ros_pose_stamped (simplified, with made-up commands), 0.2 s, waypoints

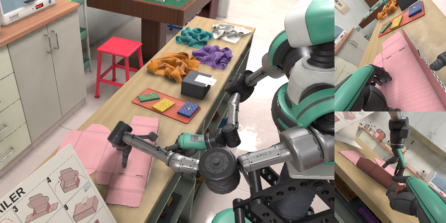R 423 16 20, 45 -1 -90, 90 -1 45, 0, tips 33 78 95, 29 124 115, 5 40 64, -10 38 59, -22 37 55. L 602 24 17, 2 0 -100, -18 98 0, 67, tips 12 -7 124, 20 -88 125, 3 -91 125, -12 -90 122, -27 -92 108. Base. Camera 410 885 873, 5 -80 -59, -99 -10 5
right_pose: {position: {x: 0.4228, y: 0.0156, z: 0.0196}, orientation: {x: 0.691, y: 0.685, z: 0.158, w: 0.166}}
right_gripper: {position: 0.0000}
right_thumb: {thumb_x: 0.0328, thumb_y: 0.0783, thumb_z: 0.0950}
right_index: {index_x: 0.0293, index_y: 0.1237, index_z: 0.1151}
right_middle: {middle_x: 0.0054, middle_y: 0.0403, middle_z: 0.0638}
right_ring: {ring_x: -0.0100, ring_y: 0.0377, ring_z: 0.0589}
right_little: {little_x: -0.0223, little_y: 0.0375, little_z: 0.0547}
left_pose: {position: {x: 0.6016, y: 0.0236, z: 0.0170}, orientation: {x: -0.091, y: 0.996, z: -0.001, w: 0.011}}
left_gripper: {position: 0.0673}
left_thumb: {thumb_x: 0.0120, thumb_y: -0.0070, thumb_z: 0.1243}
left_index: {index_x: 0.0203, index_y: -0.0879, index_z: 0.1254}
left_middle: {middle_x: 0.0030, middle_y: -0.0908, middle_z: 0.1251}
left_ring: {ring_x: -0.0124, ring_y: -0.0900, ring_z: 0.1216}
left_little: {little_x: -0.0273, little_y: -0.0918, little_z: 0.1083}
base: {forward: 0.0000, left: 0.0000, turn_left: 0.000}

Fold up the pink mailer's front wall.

right_pose: {position: {x: 0.4549, y: 0.0158, z: 0.0352}, orientation: {x: 0.703, y: 0.707, z: 0.057, w: 0.052}}
right_thumb: {thumb_x: 0.0324, thumb_y: 0.0787, thumb_z: 0.0952}
right_index: {index_x: 0.0316, index_y: 0.1207, index_z: 0.1150}
right_middle: {middle_x: 0.0054, middle_y: 0.0407, middle_z: 0.0643}
right_ring: {ring_x: -0.0100, ring_y: 0.0376, ring_z: 0.0581}
right_little: {little_x: -0.0214, little_y: 0.0373, little_z: 0.0552}
left_pose: {position: {x: 0.5988, y: 0.0270, z: -0.0034}, orientation: {x: -0.090, y: 0.996, z: 0.008, w: 0.002}}
left_gripper: {position: 0.0638}
left_thumb: {thumb_x: 0.0151, thumb_y: -0.0084, thumb_z: 0.1251}
left_index: {index_x: 0.0212, index_y: -0.0864, index_z: 0.1250}
left_middle: {middle_x: 0.0036, middle_y: -0.0889, middle_z: 0.1249}
left_ring: {ring_x: -0.0124, ring_y: -0.0899, ring_z: 0.1216}
left_little: {little_x: -0.0279, little_y: -0.0912, little_z: 0.1084}
base: {forward: -0.0003, left: 0.0000, turn_left: 0.000}
